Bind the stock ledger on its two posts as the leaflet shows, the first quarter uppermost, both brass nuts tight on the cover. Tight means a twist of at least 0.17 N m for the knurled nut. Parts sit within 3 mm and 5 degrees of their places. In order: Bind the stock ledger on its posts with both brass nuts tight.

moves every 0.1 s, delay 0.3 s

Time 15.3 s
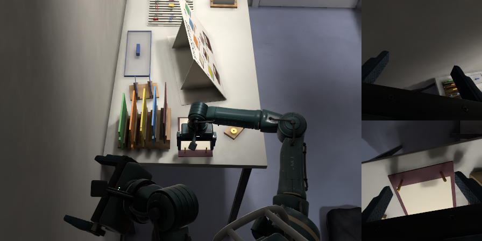C554 R518827455501600500400501499110e587761432 L455671336425552541537482591110e491699264

R500501500
hold
hold
hold
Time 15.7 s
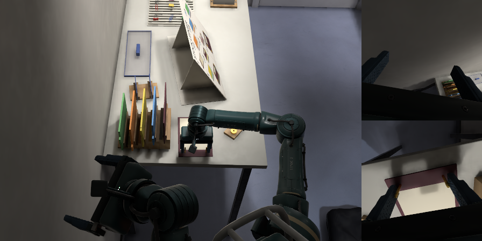C554 R518830455500600500400500500084e587763432 L455671336425552541537482591110e491699264

hold
R500497500
R500492500
R500484500
R500479500
R501476500501499500500
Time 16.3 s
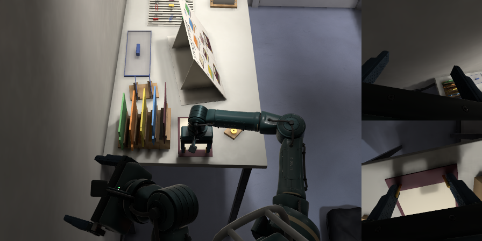C554 R518830455501600500400501500084e587763432 L455671337425552541537482591110e491699264

R503477500501497500500
R510482498500491500500
R518489496500484499500
R526494495500478499500
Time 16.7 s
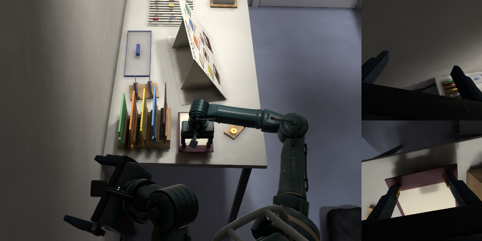C554 R518821455500600500400500498084e588761432 L455671337425552541537482591110e491699264

R530498495500473500500
R531500495500471500500
R529500496500471499500
R526499497500472499500
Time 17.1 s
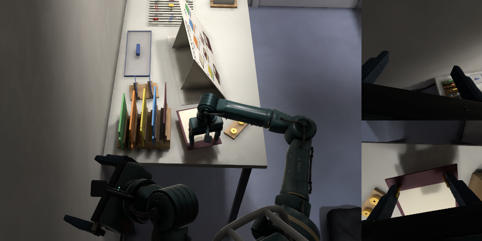C554 R527817457500600500404500472084e595762431 L455671337425552541537482591110e491699264

R524499498500471499500
R521500499500471499500
R520500500500471499500
R517500502501471500500
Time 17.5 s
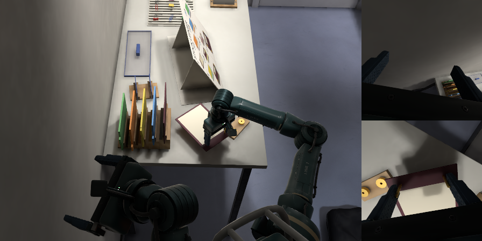C554 R538816461500600500425500434084e603767428 L455671337425552541537482591110e491699264

R515500503501471500500
R512499504500471499500
R511499504500472499500
R508500506500472500500
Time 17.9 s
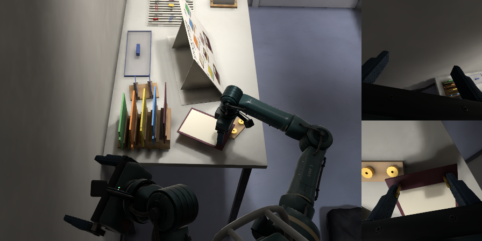C554 R545817465500600500460500408084e608770427 L455671337425552541537482591110e491699264

R506500507500471500500
R503499508500471500500
R501499509501471500500
R499500510501471500500e494493505
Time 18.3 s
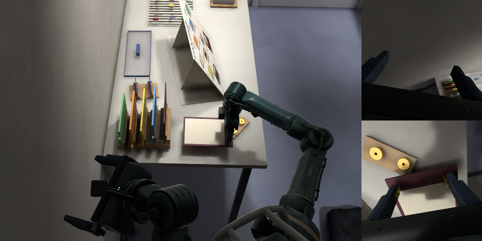C554 R548817469500600500501500400084e609770426 L455671336425552541537482591110e491699264

R497500511500471499500
R494499512500471499500
R492500513500471500500
R490499514500471500500
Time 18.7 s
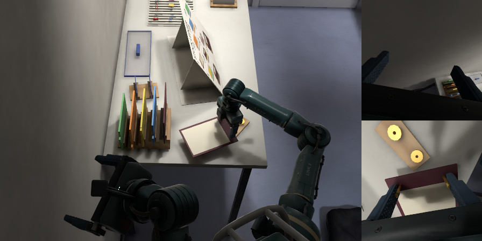C554 R547817472500600500539500408084e606769427 L456671337425552541537482591110e491699264

R488499515500471500500e486491512
R485500516500471500500e483489514
R484499518501471500500e482490514
R481500518500471500500
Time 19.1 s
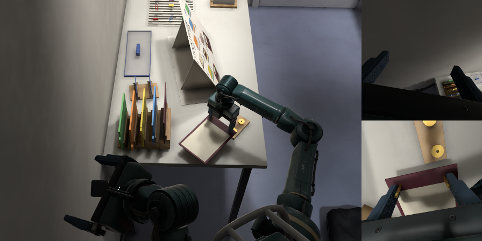C554 R541816476500600500578500437084e600766430 L455671337425552541537482591110e491699264

R480501518500472500500
R482504516500477500500
R487509512500482500500
R492516507500489500500
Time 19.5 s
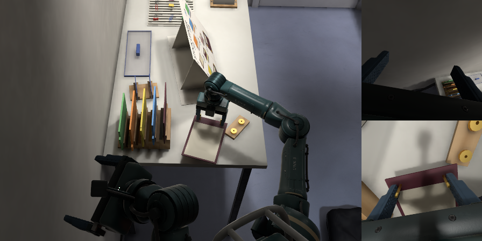C554 R531817480500600500597500476084e590761432 L455671336425552541537482591110e491699264

R497521503
R499523501500499500500
R500522500
R500515499
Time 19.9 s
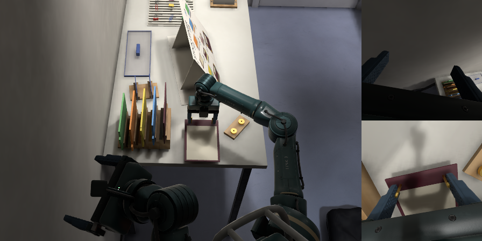C554 R525821481500600500600500498084e581761433 L455671336425552541537482591110e491699264

R500508499500500500520
R500503500
hold
hold
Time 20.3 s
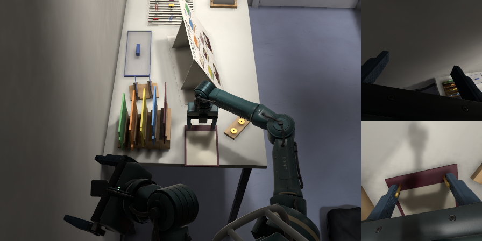C554 R524830481500600500600500499084e580764433 L455671337425552541537482591110e491699264

hold
hold
R500495500
R500489500500500500460
R500478500500500500460
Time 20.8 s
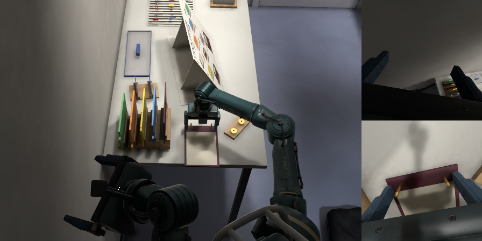C554 R524830482500600500600500499104e580764433 L455671336425552541537482591110e491699264

R498468499500500502460
R491459495501499507460e506487495
R483452491502497512460
R474447488503496518460
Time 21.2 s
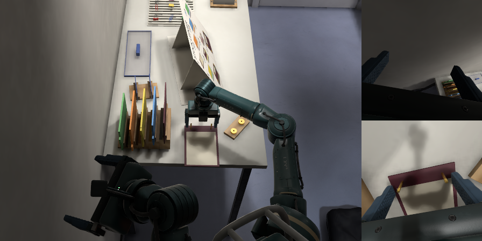C554 R524825482500600500600500499095e581763433 L455671337425552541537482591110e491699264

R466446486504495523460
R458450484505494526468
R451455482506492529500
R446463482507492530500
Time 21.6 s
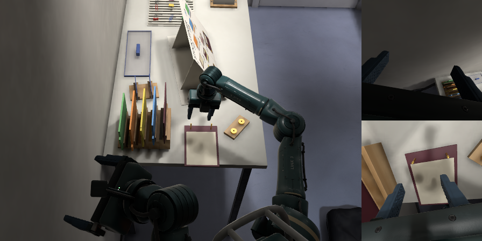C554 R521808477487599496599513501064e586759432 L455671336425552541537482591110e491699264

R443471482507492531500e512508491
R439479483508493531500e509509494
R435485484510494531500e506512497
R434491486511497529500e502511500
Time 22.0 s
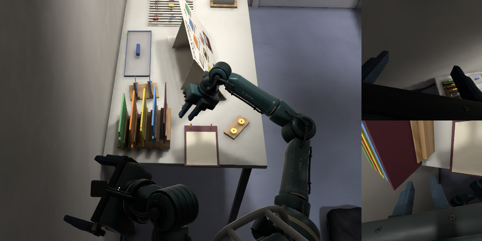C554 R506787462451586484586551507028e593761431 L455671336425552541537482591110e491699264

R436495488511501527500e498508503
R439498490511505524500
R444501492510508522500
R449503494508510521500
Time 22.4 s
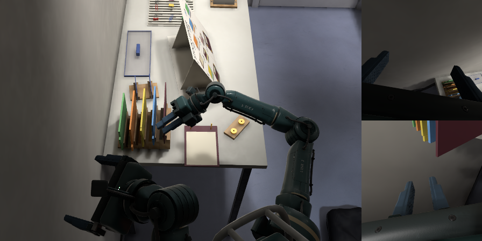C554 R483778442417549472549587508027e596765431 L455671337425552541537482591110e491699264

R454505495507512519500
R462508496505514518500
R470509496503515519500
R478511497501516521500e474537512
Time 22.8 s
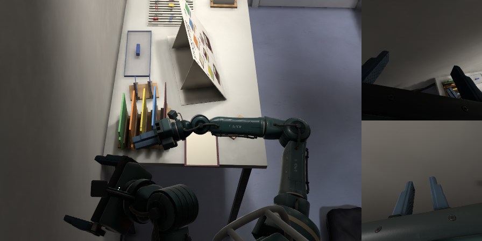C554 R463777428403515481515599504027e590769432 L455671336425552541537482591110e491699264

R485512496498518524500e472536510
R493513494496519527500e470542506
R502515494494520528500e469547501
R509517495492519529500
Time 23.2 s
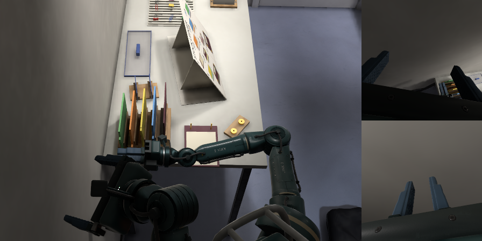C554 R451781420401488503488599496027e578782433 L455671337425552541537482591110e491699264

R512518497490519529500
R513517502490519529500
R514516508489519529500
R514516513489519528500
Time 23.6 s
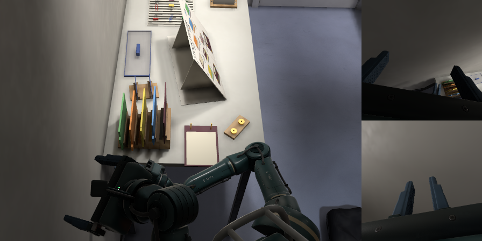C554 R451786417412465532458589482027e566801428 L455671336425552541537482591110e491699264

R513516516488519528500
R512516519488519528500e458516490
R512517522487519527500
R513517524487518527500
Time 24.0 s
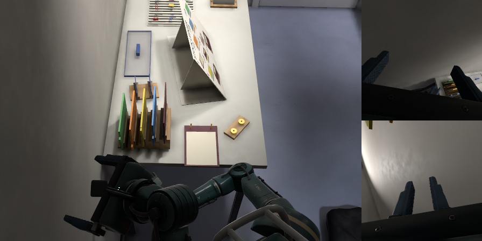C554 R456794423443457570424558473027e554816417 L455671336425552541537482591110e491699265

R513518525487518527500
R513517528488518525500
R513515529490516522500
R511509523493510515500
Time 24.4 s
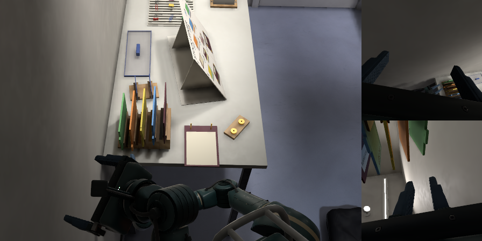C554 R457801433476475594405525483027e540821405 L455671336425552541537482591110e491699264

R507504515
R503501507499500501500
R501499502500500500500
hold
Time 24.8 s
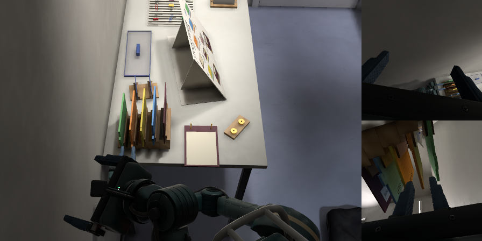C554 R457807446502499600400501502027e529819398 L455671336425552541537482591110e491699264

hold
R504501506
R509502512
R514503519500500499500
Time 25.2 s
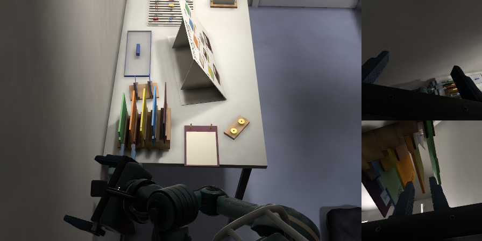C554 R456807448502500600400500502027e528818398 L455671336425552541537482591110e491699264

R516503524
R515502525
R513500523500500500473
R509500516
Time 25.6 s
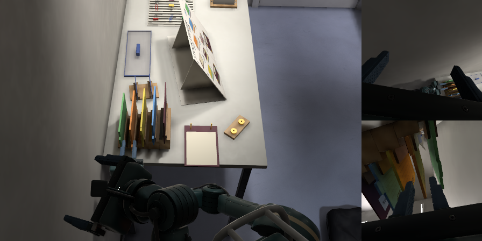C554 R457808454502500600400501502027e530818400 L455671336425552541537482591110e491699264

R505500509
R502500504
hold
hold
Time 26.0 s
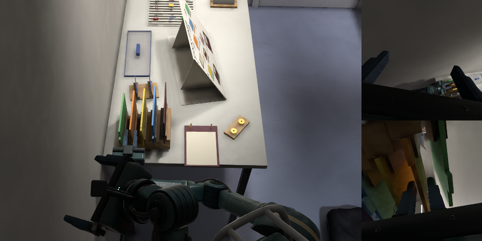C554 R458808464503499600400501503016e531816403 L455671337425552541537482591110e491699264

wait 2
R499496498
R497491495
R495483490
R492474486
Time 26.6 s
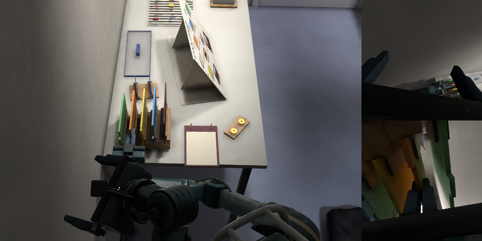C554 R458809466503500600400501503005e531815404 L455671336425552541537482591110e491699264

R492463483502498500500
R493453482505497502500
R499444483507495505500
R504438484509494508500
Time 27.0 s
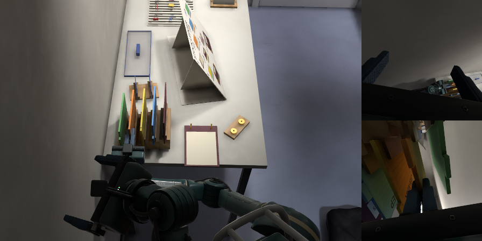C554 R458804462502500600400501502005e530814404 L455671337425552541537482591110e491699264

R514441482512494515500
R526448479515494523500e521496507
R540463476517495532500
R551479474517497539500
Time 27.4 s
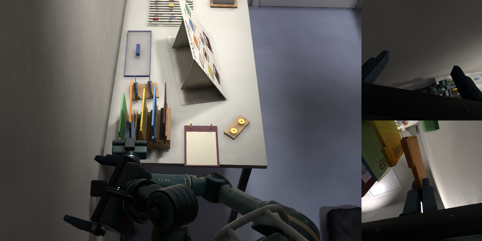C554 R461779454495495600401491495005e531811407 L455671337425552541537482591110e491699264

R558495473516499542500
R561507473516500543500
R559519474514502541500
R556530476511503538500
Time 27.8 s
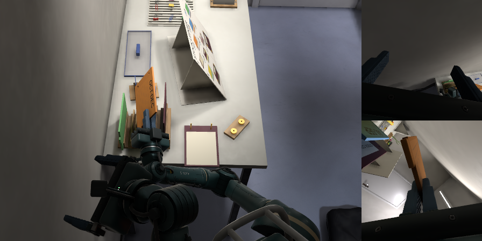C554 R479762452491491599418444487005e540813413 L455671337425552541537482591110e491699264

R549542478507505532500
R541553480503505526500
R530561483499505520500
R522565486497504515500
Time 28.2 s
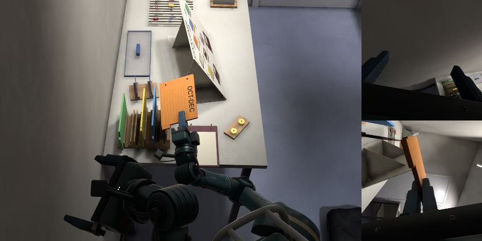C554 R506768452495496600468405494005e557826409 L455671337425552541537482591110e491699264

R515562489496503510500
R510554492496501506500
R505542495497501504500e514506472
R502531497498501502500
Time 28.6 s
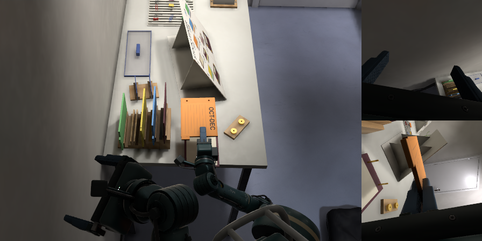C554 R522792452501508600496400508005e576840396 L455671337425552541537482591110e491699264

R500520499
R500512500
hold
hold
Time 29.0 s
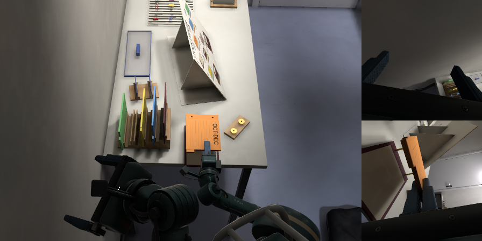C554 R526811451502515599500401515005e587843387 L455671337425552541537482591110e491699264

hold
R499501499
R498502498500499499500
R498503497500499498500
R498502498501499498500
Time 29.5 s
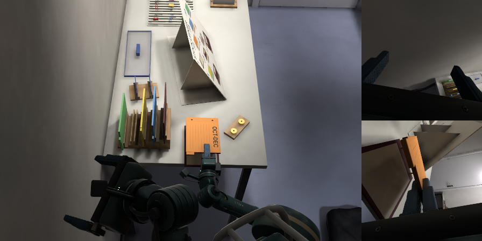C554 R526814451502516599500401516005e588843386 L455671337425552541537482591110e491699264

R499501499
hold
hold
hold
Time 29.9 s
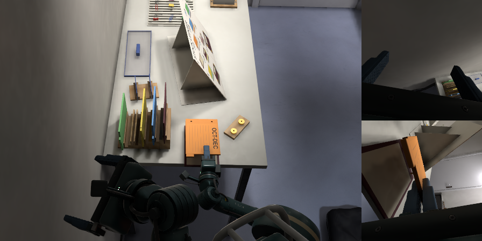C554 R525815450500515599498401515005e590843385 L455671336425552541537482591110e491699264

R500500499
R500501499
R500503500
R500504500
R500504500
R500504500
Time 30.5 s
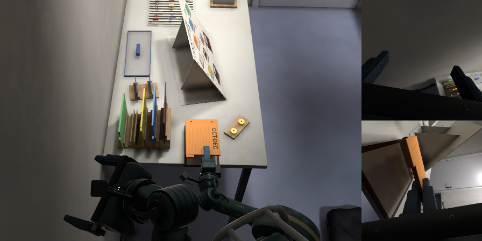C554 R525815449500514599498401514005e590843385 L455671337425552541537482591110e491699264

R500505500
R500505500
R500504500
hold
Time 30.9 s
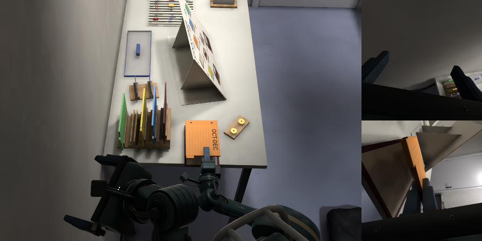C554 R525817449500514599498401514005e591844384 L455671337425552541537482591110e491699264

hold
R500500500
hold
hold
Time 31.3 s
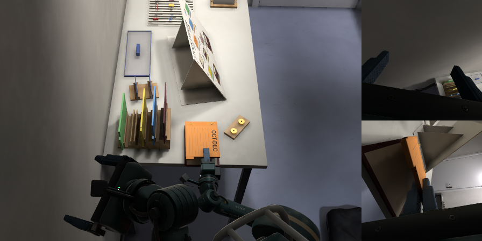C554 R525819449500514599498401514005e591844383 L455671337425552541537482591110e491699264

R500500500500501500540
R500500500500501500540
R500500500500500500540
R500500500500500500540
R500499500500500499540
R500500500
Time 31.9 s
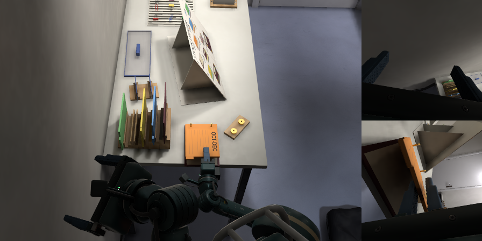C554 R525819449501515599498401515020e591844383 L455671336425552541537482591110e491699264

hold
hold
hold
hold
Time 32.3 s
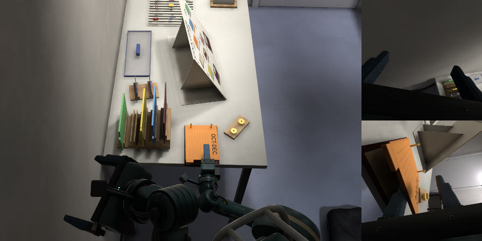C554 R525819449501514599498401514053e591844383 L455671336425552541537482591110e491699264

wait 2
R498500496
R495499490
R490499481
R486498474500500500463
R480491471500499497500
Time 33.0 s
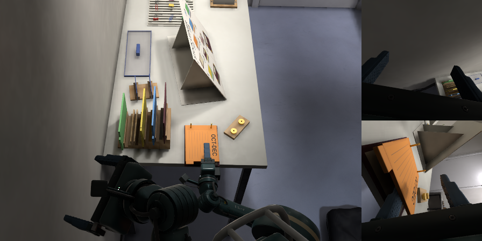C554 R525819449501514599498401514064e591844383 L455671337425552541537482591110e491699264

R474482472500499492500
R463472482499497481500
R453466494498495469500e463503524
R448468507495495459500e458500525
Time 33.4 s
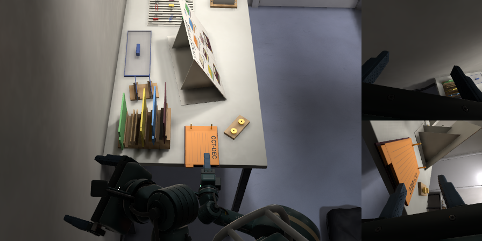C554 R525818437501514599496401514052e590846378 L455671336425552541537482591110e491699264

R446475516491496454500
R450484525486498453500
R456492533481501453500
R467498544477504455500
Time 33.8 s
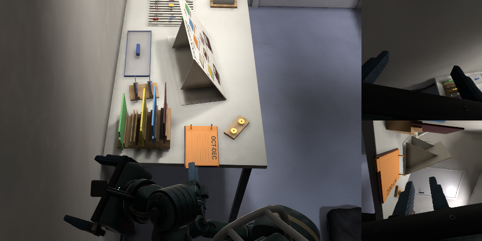C554 R513807426498501600466406500027e573847379 L455671336425552541537482591110e491699264

R479501552476506459500
R493503553479506469500
R504503548485505480500
R508502534492502490500
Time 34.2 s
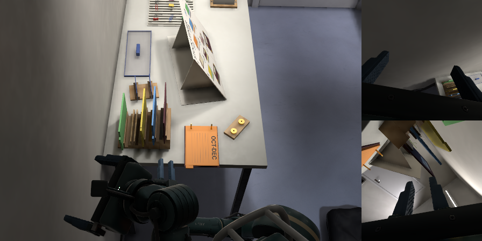C554 R487801429496493600408461494027e553842384 L455671336425552541537482591110e491699264

R507501520496500497500
R505502509
R503501503500500500500
hold
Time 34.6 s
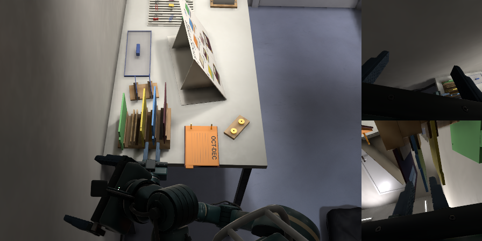C554 R478801446503498600400500503027e543834391 L455671337425552541537482591110e491699264

hold
R503500506
R507500513
R510500520
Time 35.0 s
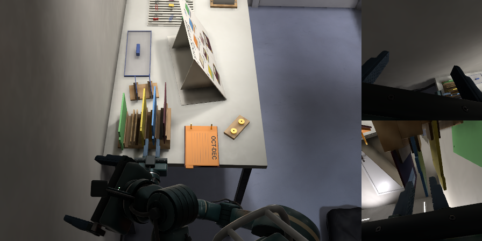C554 R478801449503499600400502503027e543834392 L455671336425552541537482591110e491699264

R512501523500499500500
R512500522
R510500519500500500473
R507500514
